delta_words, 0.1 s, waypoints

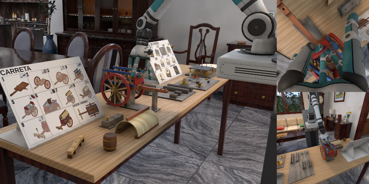R 3 306 1392, -13 97 -21, -86 -1 50, 4, tips 0 -9 146, 95 -31 143, 6 9 146, -6 9 147, -89 -29 145. Base. Camera 1276, 1 27 96, 100 -3 0

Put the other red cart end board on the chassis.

R down 4 tipnear 1 open 1t500521484i505498496m489484488r512481485l500500500 B500500500
